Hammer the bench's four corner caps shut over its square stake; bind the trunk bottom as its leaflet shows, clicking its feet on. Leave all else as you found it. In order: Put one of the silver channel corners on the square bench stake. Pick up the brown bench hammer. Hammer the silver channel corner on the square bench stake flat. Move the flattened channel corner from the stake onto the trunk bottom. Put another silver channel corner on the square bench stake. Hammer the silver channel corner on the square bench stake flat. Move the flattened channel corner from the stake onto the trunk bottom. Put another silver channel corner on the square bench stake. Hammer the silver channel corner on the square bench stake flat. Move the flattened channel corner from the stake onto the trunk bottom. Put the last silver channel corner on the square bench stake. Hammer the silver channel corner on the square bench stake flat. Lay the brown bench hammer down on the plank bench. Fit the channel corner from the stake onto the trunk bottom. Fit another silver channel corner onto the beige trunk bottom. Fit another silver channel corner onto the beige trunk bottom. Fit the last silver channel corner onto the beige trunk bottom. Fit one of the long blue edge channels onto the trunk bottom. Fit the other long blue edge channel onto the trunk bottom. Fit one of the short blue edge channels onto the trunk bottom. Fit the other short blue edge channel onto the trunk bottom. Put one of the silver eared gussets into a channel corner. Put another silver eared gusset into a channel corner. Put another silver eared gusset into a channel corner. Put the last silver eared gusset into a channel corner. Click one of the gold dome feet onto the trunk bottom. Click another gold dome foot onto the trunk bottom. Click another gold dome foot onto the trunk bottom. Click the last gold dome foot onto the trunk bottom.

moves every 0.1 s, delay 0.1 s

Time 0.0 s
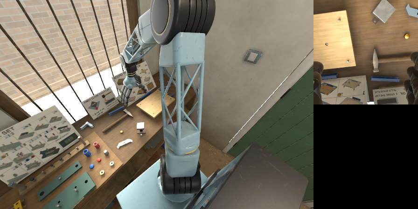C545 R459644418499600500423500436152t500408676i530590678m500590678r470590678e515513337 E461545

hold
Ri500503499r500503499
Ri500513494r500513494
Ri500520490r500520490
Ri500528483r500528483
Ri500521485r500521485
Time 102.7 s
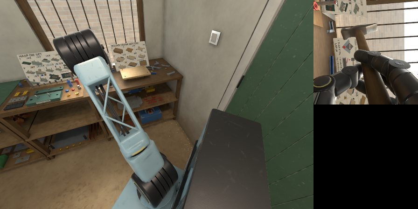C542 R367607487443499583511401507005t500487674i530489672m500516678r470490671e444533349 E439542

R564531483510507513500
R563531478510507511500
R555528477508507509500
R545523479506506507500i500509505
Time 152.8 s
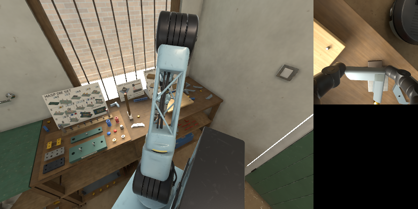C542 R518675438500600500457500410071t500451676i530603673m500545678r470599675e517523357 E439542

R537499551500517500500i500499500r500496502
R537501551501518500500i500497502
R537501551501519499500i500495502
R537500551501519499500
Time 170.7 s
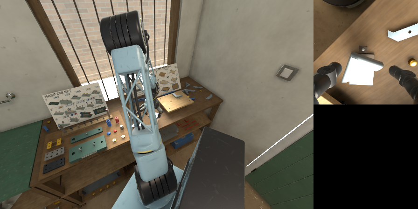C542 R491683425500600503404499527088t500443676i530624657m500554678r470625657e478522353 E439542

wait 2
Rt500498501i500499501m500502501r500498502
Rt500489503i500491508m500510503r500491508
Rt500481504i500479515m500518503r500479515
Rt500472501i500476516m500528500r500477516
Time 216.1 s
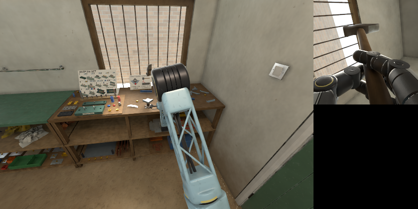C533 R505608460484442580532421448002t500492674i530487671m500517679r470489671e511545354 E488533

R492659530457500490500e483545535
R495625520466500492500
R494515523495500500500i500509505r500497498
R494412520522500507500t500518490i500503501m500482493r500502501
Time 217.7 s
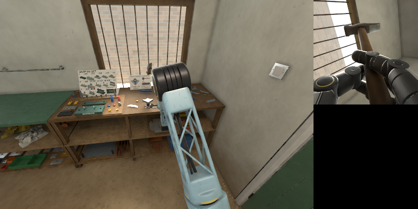C533 R507597455486435574533426441000t500493673i530485669m500516679r470489671e513539348 E488533

R490655536457499491500e484544536
R494653523459500490500e484543532
R495556520485500497500e493518514
R492446528513500505500i500504502m500481492r500501501e503491495
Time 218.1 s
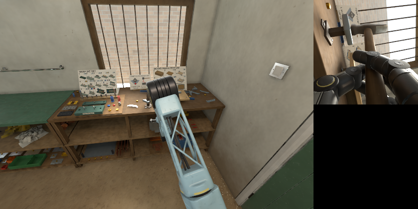C533 R503655469480484597521403488000t500496672i530487670m500519680r470488670e507556362 E488533

R495423516517500505500
R502467496506500502500i500509505m500485493r500497499
R506511481496500500500
R507518479494500500500
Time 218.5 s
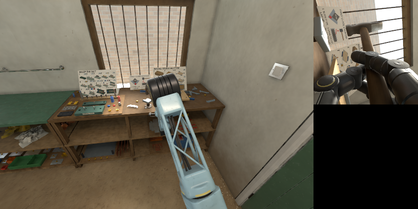C533 R502638471480473594524406478000t500495672i530484668m500516680r470491672e508552359 E488533

R505516483496500500500
R502517492
R500517498i500510506r500496498
R500516500502500502500
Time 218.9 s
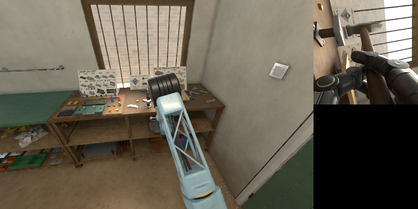C533 R503645467480478596522404483000t500495672i530484668m500516680r470490672e508553360 E488533

R500510500
R500502500503500502500
R500495500
R500489500
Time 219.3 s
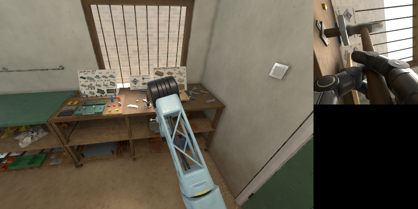C533 R503648467480478595523404482000t500495672i530484668m500517680r470489671e507555361 E488533

R496482499
R491479498t500517490i500511507m500484494
R484474496
R480469495
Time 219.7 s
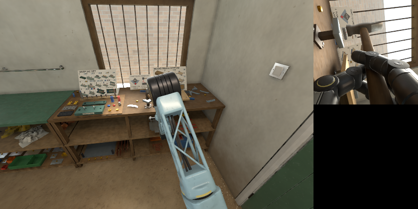C533 R500640466480478595523404483000t500495672i530484669m500516680r470489671e507549356 E488533

R480470495
R484475496
R491486498
hold
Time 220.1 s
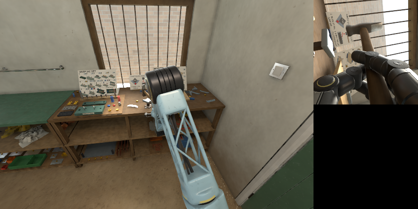C533 R494631465480478595523404483000t500495672i530485669m500516680r470489671e507542349 E488533

R501498500503500502500m500485494r500497498
hold
hold
R502491498506500503500
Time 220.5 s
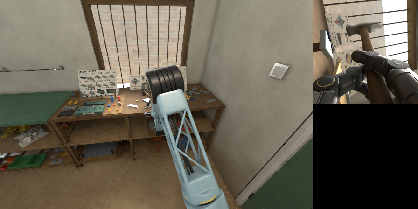C533 R493631464480478595523404483000t500495672i530485669m500516680r470488670e507542348 E488533

R506482495509500504500
R510470491513500505500i500512507
R512462489516500506500
R514452486519499507500
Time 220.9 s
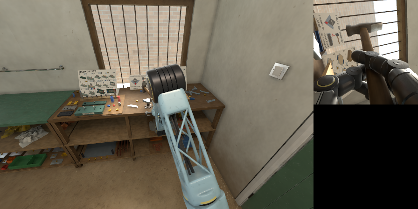C533 R496622462480468593526407473000t500495672i530485669m500516680r470488670e508541348 E488533

R517445484522499508500e505492496
R519441483523500508500
R517444484523500508500
R515451486521500507500
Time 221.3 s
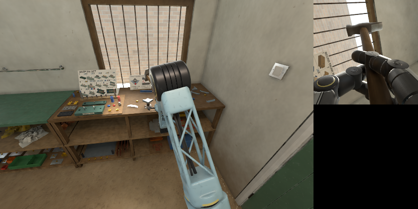C533 R503600455483444581533419451000t500495672i530485669m500517680r470488670e512537345 E488533

R513458488518500507500
R509469491514500505500
R506481496510500504500t500518489i500512507
R500509508500500502500
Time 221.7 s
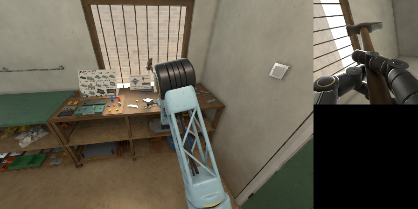C533 R508584450487428568538433436000t500495672i530485670m500517680r470488670e515535344 E488533

R495540522489500499500
R490587536476499495500
R488625544465499492500e485533532
R490655537458500490500e483540535
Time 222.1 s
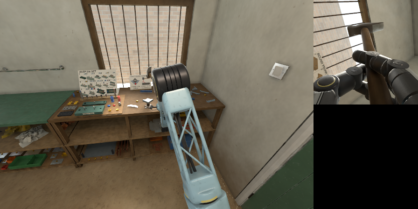C533 R505616463482453586533415460000t500496672i530486670m500517680r470488670e511545354 E488533

R493657523458500490500e484540532
R495568520482500496500
R493453528512500504500t500515491i500504501m500479491r500502502
R495423518517500505500
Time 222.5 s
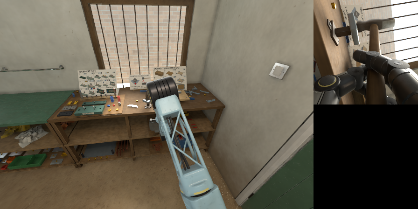C533 R502651472479482596525404487000t500498671i530485670m500519681r470488670e507557363 E488533

R502462497507500503500t500515491i500510505m500483493r500499500
R505508481496500501500t500516491i500512508r500496498
R506518479494500499500
R506515483496500500500i500514508m500485494r500495497
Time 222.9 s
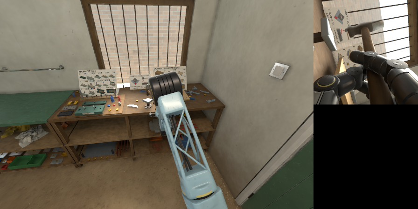C533 R502639471480477595527405483000t500497672i530482668m500517680r470490672e509550358 E488534

R503517491
R501518498
R500516500502500501500
R500509500
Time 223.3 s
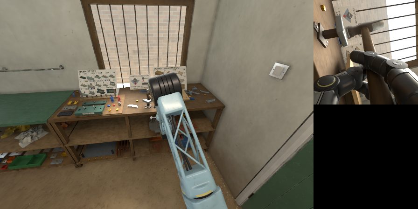C533 R503646468480481596526404487000t500497672i530482668m500517680r470489670e509551359 E488533

Ri500515508
R500495500
R500489500
R496483499
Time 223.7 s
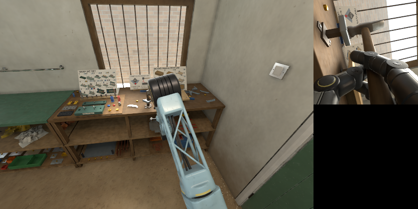C533 R503646468479481596525404487000t500497672i530483668m500517680r470488670e509552359 E488533

R492479498t500516490i500516509r500496498
R485475496
R482469495e495477478
R481469495
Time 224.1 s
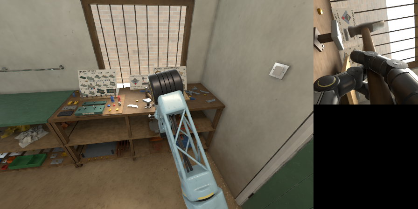C533 R498637467479482596525404487000t500497672i530483669m500517680r470488670e508544352 E488533

R484474497
R492486499
R496492499i500517509
hold
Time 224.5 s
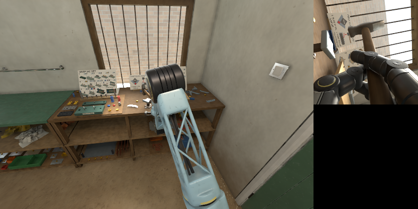C533 R494630466480482596525404487000t500497672i530483669m500517680r470487670e508540347 E488533

hold
R503491497505500503500
R506481494509500505500t500517490i500518510r500496498
R510470490513499506500
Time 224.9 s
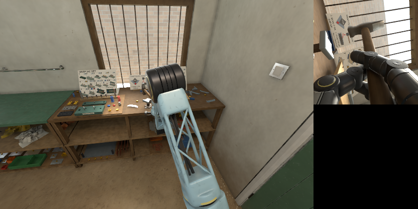C533 R495627465480478595527405483000t500497672i530483669m500517680r470487670e509539346 E488533

R512463488515499507500
R515453486518499508500
R516445484520499510500
R517445483521499510500
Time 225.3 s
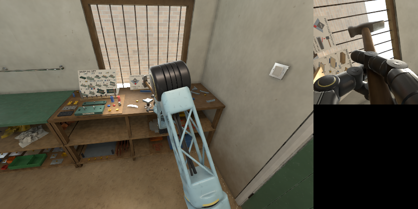C533 R501609459481458589535413466000t500497672i530483669m500517680r470487669e513536344 E488533

R517447483521499510500
R514454486519499508500t500517489i500518510r500497498
R511462489516499507500
R508471492512499506500
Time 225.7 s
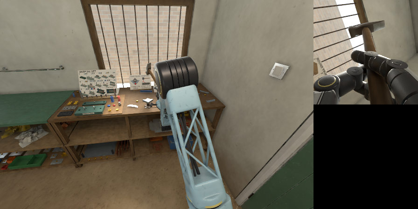C533 R507590452485438577544426449000t500497672i530484670m500518680r470486669e516533342 E488533

R506483496508500505500
R500511508499500502500
R494546523489499498500e490513516
R489595537475499494500t500517489i500516508m500482493e485525528
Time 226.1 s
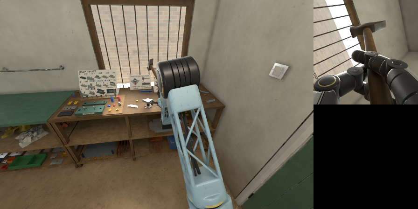C533 R507591454486437576546427449000t500498672i530485671m500518681r470486668e517533343 E488533

R487633541464499492500e484534535
R491659533458500490500e485540538
R495645521462500490500e487537533
R494544521488500498500e495512512
